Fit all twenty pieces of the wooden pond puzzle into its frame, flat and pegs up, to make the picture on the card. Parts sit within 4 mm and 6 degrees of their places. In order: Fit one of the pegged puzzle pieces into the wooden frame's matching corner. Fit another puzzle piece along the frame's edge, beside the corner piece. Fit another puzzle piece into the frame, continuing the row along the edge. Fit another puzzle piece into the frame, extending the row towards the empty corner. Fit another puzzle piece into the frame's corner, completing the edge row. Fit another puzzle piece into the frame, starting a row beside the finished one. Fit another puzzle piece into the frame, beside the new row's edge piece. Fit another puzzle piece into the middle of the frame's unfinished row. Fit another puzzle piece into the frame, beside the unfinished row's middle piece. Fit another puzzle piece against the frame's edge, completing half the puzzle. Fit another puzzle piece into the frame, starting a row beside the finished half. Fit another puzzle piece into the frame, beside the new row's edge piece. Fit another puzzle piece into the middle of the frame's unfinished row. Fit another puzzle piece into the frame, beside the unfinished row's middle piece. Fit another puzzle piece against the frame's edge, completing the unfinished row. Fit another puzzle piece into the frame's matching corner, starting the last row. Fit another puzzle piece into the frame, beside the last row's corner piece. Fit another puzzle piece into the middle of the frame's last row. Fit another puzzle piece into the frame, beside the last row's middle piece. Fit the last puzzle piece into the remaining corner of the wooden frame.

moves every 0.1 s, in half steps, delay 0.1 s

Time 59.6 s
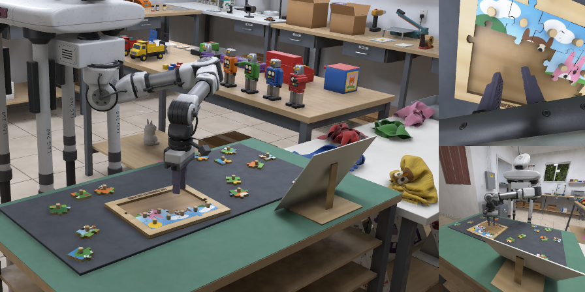C519 R485672645502600499467499406030e498603735

R568496605500488500500
R570496604500488500500
R570498604500488500500
R570500604500488500500
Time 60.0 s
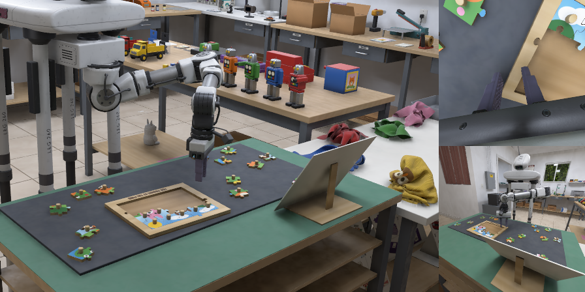C519 R499671668501600499475499403030e495603759

R571500605501486501500
R572500604503486500500
R571500603501488499500
R570502604500488500500
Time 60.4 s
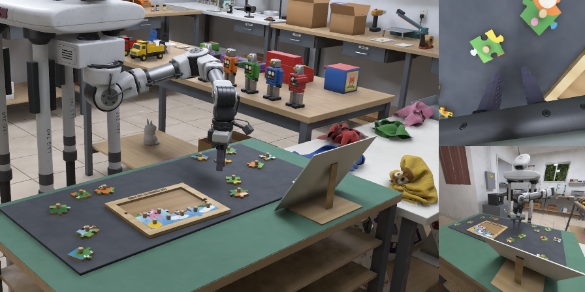C519 R516671693501600499486500401030e486604781

R570502604500488500500
R570504604500488500500
R571504603500488500500
R571504603500486500500
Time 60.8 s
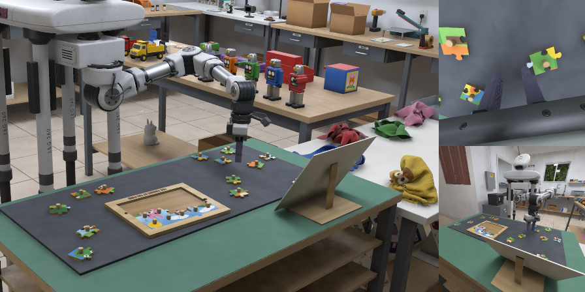C519 R531672716501600499495499400030e479606792

R570506604500486500500
R570506604501488499500
R567506596501488499500
R558504585499488499500
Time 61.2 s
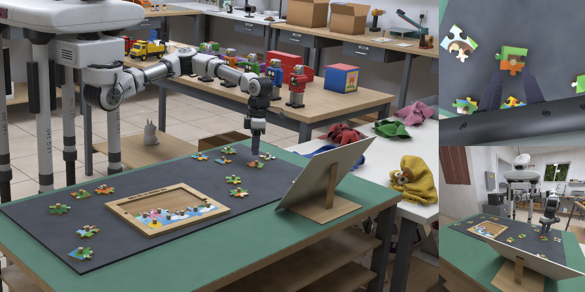C519 R544673735501600499503499400030e476608796

R544504567499488499500
R533506547501490499500
R521514528501494499500
R512520514
